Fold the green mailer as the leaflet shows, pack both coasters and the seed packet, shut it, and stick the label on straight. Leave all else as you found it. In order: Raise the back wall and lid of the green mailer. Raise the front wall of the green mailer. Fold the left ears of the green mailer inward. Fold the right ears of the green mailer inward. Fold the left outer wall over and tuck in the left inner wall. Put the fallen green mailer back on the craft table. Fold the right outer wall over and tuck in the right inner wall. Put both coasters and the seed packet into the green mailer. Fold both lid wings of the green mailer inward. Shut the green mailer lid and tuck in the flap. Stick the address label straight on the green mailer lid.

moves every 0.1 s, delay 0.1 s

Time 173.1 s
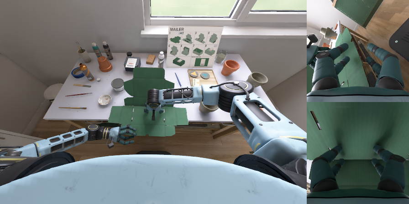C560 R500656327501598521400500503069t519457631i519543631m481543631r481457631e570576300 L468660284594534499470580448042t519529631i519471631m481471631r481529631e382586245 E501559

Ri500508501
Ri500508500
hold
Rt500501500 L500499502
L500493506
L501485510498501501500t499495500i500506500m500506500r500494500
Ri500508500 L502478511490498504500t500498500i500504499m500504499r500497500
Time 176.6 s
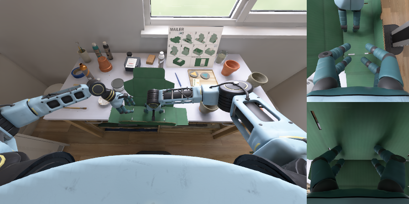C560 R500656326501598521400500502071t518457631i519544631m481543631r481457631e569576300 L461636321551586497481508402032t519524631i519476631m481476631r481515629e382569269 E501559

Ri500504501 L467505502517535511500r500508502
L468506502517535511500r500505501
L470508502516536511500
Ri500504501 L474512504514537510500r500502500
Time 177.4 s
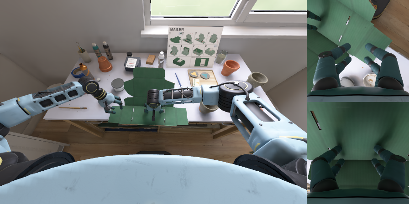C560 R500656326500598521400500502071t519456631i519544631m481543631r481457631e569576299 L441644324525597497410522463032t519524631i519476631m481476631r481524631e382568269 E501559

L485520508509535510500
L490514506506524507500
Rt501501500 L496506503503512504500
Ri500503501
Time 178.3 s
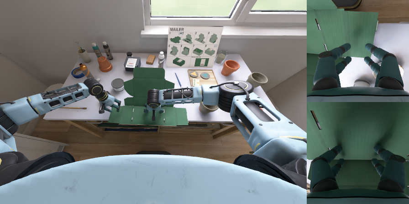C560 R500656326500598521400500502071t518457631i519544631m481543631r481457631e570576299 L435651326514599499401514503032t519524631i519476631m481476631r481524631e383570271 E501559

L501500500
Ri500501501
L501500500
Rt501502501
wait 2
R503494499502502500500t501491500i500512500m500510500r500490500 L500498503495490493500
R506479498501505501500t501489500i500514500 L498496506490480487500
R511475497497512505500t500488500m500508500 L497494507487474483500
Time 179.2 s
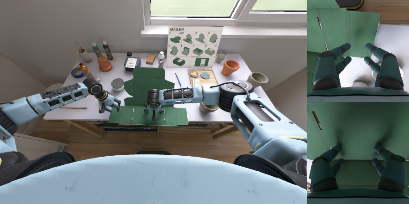C560 R501654325501598521400500504085t519450632i519552632m481549631r481451632e571574298 L435650326521598496402520491032t519524631i519476631m481476631r481524631e383569270 E501559

R518481494493519508500t499496500i500503500e528493495 L498493505486472482500
R524491492491523510500i500498500e532498491 L498493505486472481500
R526495493490524511500t500502500e533500488 L498494506486472481500
R526498494490524511500 L497494507486473481500
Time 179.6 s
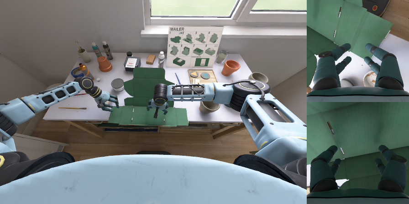C560 R508649323494599512405490530092t519446632i519554631m481552631r481448631e582573296 L435648329545589490419536454032t519524631i519476631m481476631r481524631e382570268 E501559

R526498494489525511500 L497494507486473482500
R526498493489524511500 L497495506486473482500
R526498493489524511500 L498496506486472482500
R527498493490524511500 L500497507484472484500
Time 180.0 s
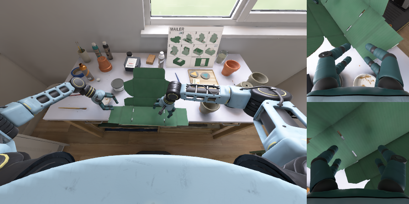C560 R517648321482598502421484559090t519447632i519554631m481552631r481448631e594574289 L434646331567574495450540424032t519524631i519476631m481476631r481524631e382572266 E501559

R527498494490524511500 L502499508481473486500
R527499493490524511500 L503501510479474487500e506508505
R526499493490524511500 L504502510479474487500e505507504
R526498493490524511500 L504502510479474488500
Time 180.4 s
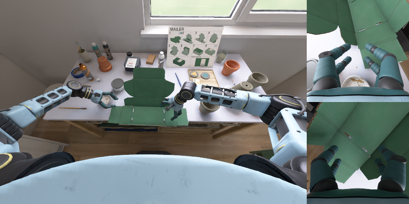C560 R526647319468595498445483582090t519447632i519554631m481552631r481448631e605574280 L435645335579561503485524404032t519524631i519476631m481476631r481524631e383575267 E501559

R526498493489523511500 L504501510479474488500
R526498493489524512500 L504501510479474488500
R526499492489524512500 L504501510479473488500e503511494
R526498492490524511500 L504501510479473488500e503514490
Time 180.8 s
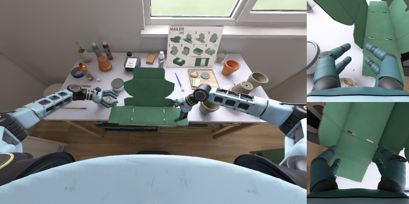C560 R535646316454589497475490596090t519447632i519554631m481552631r481448631e614572269 L436646340585551515519496402032t519524631i519476631m481476631r481524631e384578266 E501559

R525500493490523510500 L504501509479473488500e503517486
R521510494492519509500 L504501509479474488500e503517485
R516520495494515507500 L506501509481476488500t500499500i500501500e504517486
R510520497496509504500 L515501506486486490500t500495499i500508498m500508498r500492498
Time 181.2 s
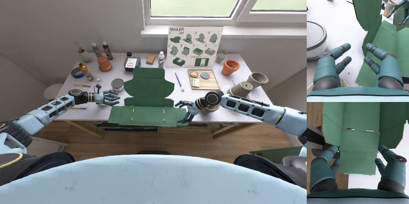C560 R542649314444583501500499600090t519447632i519554631m481552631r481448631e618570262 L438646344585544530546467418032t519524631i519476631m481476631r481524631e385584261 E501559

R504514498 L528500502493497492500t500497500i500503500m500503500r500497500
R501509499 L536501500497504494500t500494498i500510497m500510497r500490497
R500508499 L539500499498507495500t500501501i500499501m500499501r500501501
R500507499 L539500499498509495500t500501501i500498501
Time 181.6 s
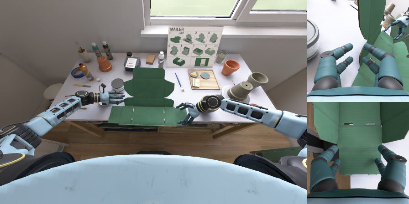C560 R543654314443582502504501600090t519447632i519554631m481552631r481448631e618572261 L449646345588539527543457421020t519519630i519483630m481483629r481517629e390589263 E501559

R500507499 L540500499498510494500
R500507499 L539500499498510494500
R500508499 L537500498499510494500t500495500i500505500m500504500r500496500
Rm500501500 L525499496505509495500i500505500
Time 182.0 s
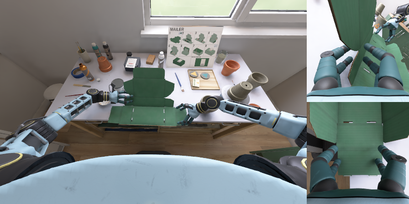C560 R543655315443582503504499600090t519447632i519554631m481552631r481448631e618573262 L463646345594532514529452417024t519520631i519480631m481480631r481520631e398593271 E501559

R501507499 L512498493512507496500t500495500i500505500r500495500
L503497492516506497500t500495500i500505500m500504500r500496500
L500497490518507498500t500495500i500501500m500504500r500496500
L500497490518507498500t500495500m500504500r500495500
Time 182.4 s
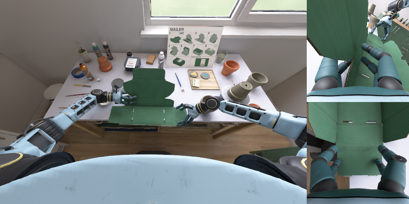C560 R543655315443582504504498600090t519447632i519554631m481552631r481447631e618573262 L467645342596526511519466408012t519514631i519485631m481485631r481515631e400596270 E501559

Rm500502501 L500498490517507497500t500495500i500499500m500504500e500502497
L501500490517507497500t500495500m500504500r500496500
L500501489518507497500t500495500m500499500r500495500
Rr500499500 L501502489518506497500t500495500m500499500
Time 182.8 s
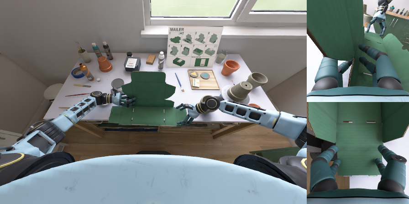C560 R543655315443582504504498600090t519447632i519554631m481552631r481447631e618573262 L466645338598520507510487401008t519508631i519484632m481487631r481510631e401597269 E501559

L500502489518506498500r500495500
Rm500503501 L500502489520507498500t500499500i500503499m500501500r500499500
Rm500503500 L500502487523508498500t500494497i500513496m500511496r500491496
L501502487525509499500t500486492i500526488m500524488r500480488
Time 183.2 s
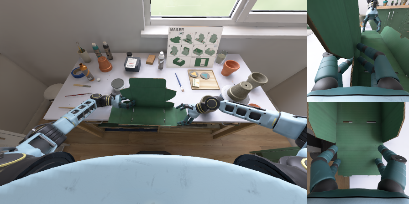C560 R543655315443582504504498600090t519447632i519554631m481552632r481447631e618573262 L466646334599516504502512401003t519504631i519484631m481488631r481506630e401599267 E501559

L501503487525509500500t500479486i500535478m500533478r500470478
L500504487525508501500t500480486i500534477m500533477r500468475
Rm500504500 L500505487525507502500m500532478r500469476e496500494
L500506488525507504500m500531479e494499494
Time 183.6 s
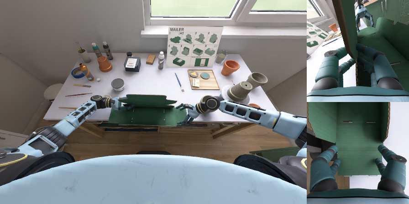C560 R543655315443582504503498600090t519447632i519554631m481552631r481447631e618573262 L466647329599517499492543410000t519501629i519488630m481492629r481504629e401600264 E501559

L500507489525508506500e493498495
L500508490523509508500i500533478e493497496
L500508491522510510500
L500508492522510511500
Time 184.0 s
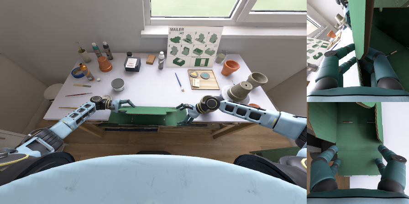C560 R543655315443582504503498600090t519447632i519554631m481553631r481447631e618573262 L466649325597526495479566428000t519501629i519489630m481492629r481505630e399599263 E501559

L501508493521509511500
L501506496514506508500i500531479r500468475
hold
L501503499502501502500
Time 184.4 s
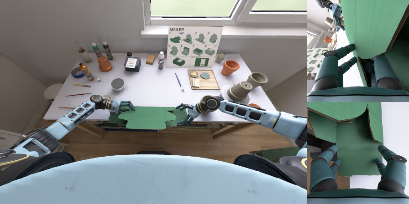C560 R543655315443582504503498600090t519447632i519554631m481553631r481447631e618573262 L466651323593535493467576444000t519501629i519488629m481492629r481505630e397597262 E501559

Rm500504500
hold
hold
Li500532480r500467473
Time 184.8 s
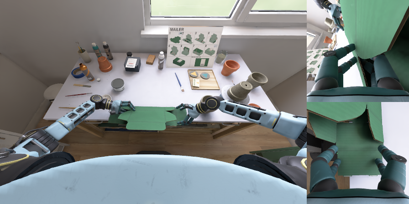C560 R543655315443582504503498600090t519447632i519554631m481553631r481447631e618573262 L466651323593535493467577445000t519501629i519488629m481492629r481505630e397598262 E501559

hold
Rr500498500
hold
hold
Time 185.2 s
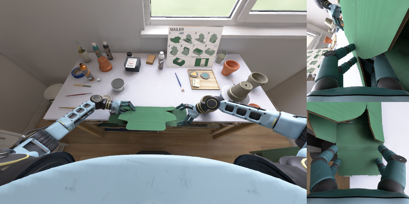C560 R543655315443582504503498600090t519447632i519554631m481553631r481447631e618573262 L466651323593535493467577445000t519501629i519488629m481492629r481505630e397598262 E501559

Rm500505499r500498499
hold
hold
L501498503490496496500
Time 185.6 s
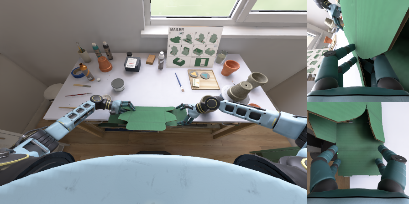C560 R543655315443582504503498600090t519447632i519554631m481553631r481447631e618573262 L466652323593535493467577445000t519501629i519488629m481492629r481505630e397598261 E501559

L501494505480491492500t499481487i500532481
Rr500497500 L501491509473488488500
L501490511471487488500
Rm500505500 L501491513470489490500i500530482r500467473
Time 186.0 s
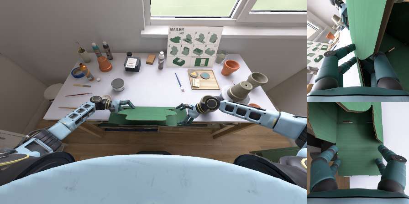C560 R543655315443582504503498600090t519447632i519554631m481553631r481447631e618573262 L466649325597522497484561423000t519502629i519489629m481492629r481505630e399599262 E501559

R500503499498500500500t500504500i500495500m500496501r500505501 L501492514470491493500
R499487500500497500500t500510500i500489500m500495501 L501494512476494496500e503497509
R496470500503492499500r500506500 L501496508484496498500
R488468501509483496500t500503500i500496500m500495500r500500499e501488507 L500497504490497499500
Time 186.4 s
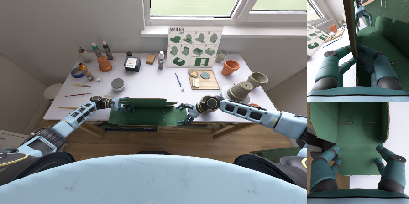C560 R543651314444583503499496600075t519455632i519546631m481549632r481451631e618571261 L466646329599516500494535407000t519501629i519489630m481492629r481504629e400599264 E501559

R481480500515476494500t500502500i500497500m500496500r500498500 L500498502492498499500
R477492501519471492500m500496500 L500498503492498500500
R476496501521469492500m500496500 L500498504492498500500t500481488i500532481
R476497501521469492500t500503500i500493500m500493500r500510501 L500498503493497500500
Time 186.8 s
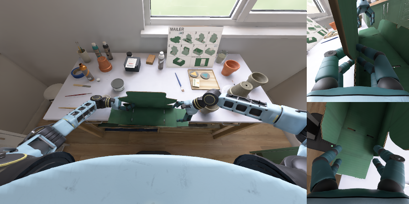C560 R536646315451587503466477591071t519456632i519543631m481545631r481449631e616570266 L466646331599516501497525403000t519501628i519488630m481492629r481504629e400599265 E501559

R476497501521469492500t500500499i500500499m500498500r500505500 L500498503493497500500
R476497501521469492500i500501500 L500499503493497500500
R476497501521469492500t500501500i500501500m500499500 L500499503493497500500
R476497501521469492500t499500500i500501500m500501500r500502500 L501499503493497500500
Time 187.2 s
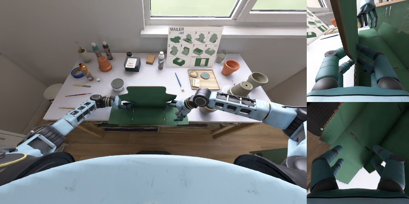C560 R527645316457590508431462562069t519457631i519542631m481542631r481454631e612573272 L466645332599516503501516401000t519501629i519489630m481492630r481504629e400598265 E501559

R477496501521469492500i500501500e486501518 L500499503493497500500
R477496500521469492500t500499500 L500499503493497500500
R476497500520470491500 L500499503493497501500
R473499502518474489500 L501499503493498501500
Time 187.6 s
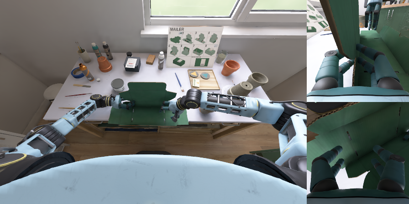C560 R519644316462591516411460520070t518457631i519543631m481543632r481456631e607574278 L466645334598517505504507400000t519501629i519489630m481491630r481504629e400598265 E501559

R469501506515479485500 L501499503493498501500
R459507511508489477500 L500500503493498500500
R454510515503499471500 L500500503493498500500
R464507510501503477500
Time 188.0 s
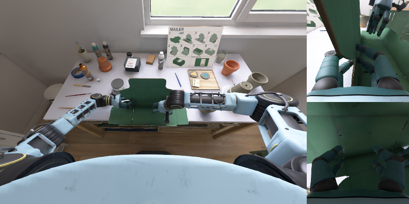C560 R505647321483596522402483499070t519457631i519543631m481543631r481456631e587577292 L466645335598518506506498400000t519501629i519489630m481491630r481504629e400598266 E501559

R481502504 L500499501
hold
R502499498500501500500
hold
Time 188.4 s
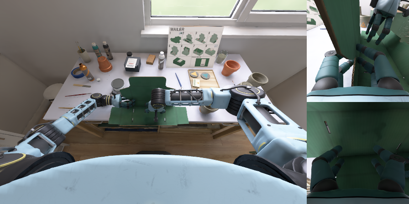C560 R501647322494597523400493501070t519457631i519543631m481543631r481457631e578578295 L467645335598518506507496400000t519501629i519489630m481491630r481504629e400598266 E501559

hold
hold
hold
L500499498500500501500
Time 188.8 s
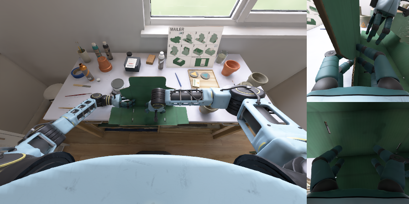C560 R501647322494597522400493501070t519457631i519543631m481543631r481457631e578578295 L467645335598518506507496400000t519501629i519489630m481491630r481504629e401598266 E501559

hold
L500499498t500482489i500532480m500532478
hold
hold
R499512508500499496500
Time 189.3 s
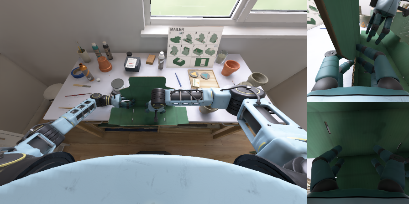C560 R501647322494597522400493501070t519457631i519543631m481543631r481457631e578578295 L466645335598518506507496400000t519501629i519489630m481491630r481504629e400597266 E501559

R497523515500498493500 L501499499
R497525514500498494500e478505504
R499520507
R501516501
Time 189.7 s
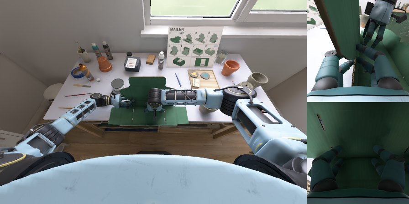C560 R501655326500598522400500500070t519457631i519543631m481543631r481457631e572579296 L467645335598518506507496400000t519501629i519489630m481491630r481504629e400597266 E501559

R501514498 Lt500486492i500525486m500525484r500474482
R502511498 Lt500495498i500509496m500509496r500491495
R502511499 Lt500501500i500499500m500499500r500501500
R502511499 Lt500503500i500497500m500497500r500503500
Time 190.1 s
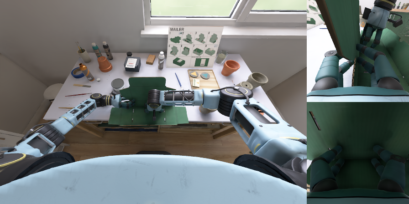C560 R500657327500598522400500499070t518456630i519543631m481543631r481457631e571580297 L466645335598519506507496400000t519502629i519488630m481490630r481504629e400598267 E501559

Rt500501501 Lt500505500i500495500m500496500r500505500
Lt500520501i500483500m500483500r500519501
Rt500502501i500501501 Lt500520501i500483500m500483500
Lt500515501i500488500m500489500
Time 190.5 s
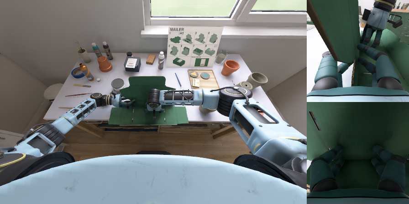C560 R500657327500598521400500500070t518456631i519543630m481543631r481457631e571580297 L467645336598519506507496400020t519514630i519478631m481481630r481515630e400598267 E501559

Rt501502501 Li500496500m500498500
Lt500502501m500501501
Ri500501502
hold
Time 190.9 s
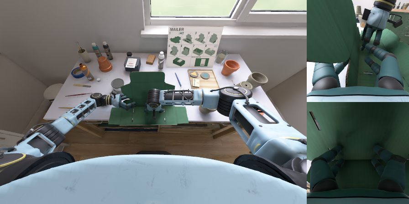C560 R500656327500598521400500499070t518456631i519543631m481543631r481457631e571580297 L467645336598519506507496400038t519525631i519470631m481475631r481525631e400598267 E501559

Rt501502502i500502502 L497499500499500500500
Rt501503502 L481497503494502503500
L463494506489505506500
L452493507488507513500i500502500
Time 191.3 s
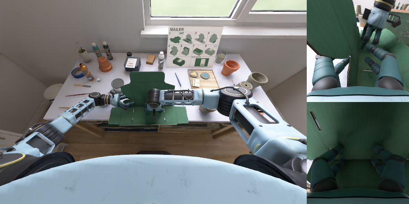C560 R500656327500598521400500499070t518457632i519543632m481543631r481457631e571580297 L460644337598522503505490401038t519525631i519470631m481475631r481525631e399595269 E501559

Rt500502500i500497500m500496500r500503500 L449493505490507519500i500504500
Rt500506499i500491499m500491499r500509499 L448495503493506526500i500504500e478468509
Rt500509499i500486499m500486499r500514499 L451496501498507530500t500499500i500504500m500501500r500499500
Ri500488500m500491499r500510499 L466499496510513528500t500496499i500503499m500506498r500496499
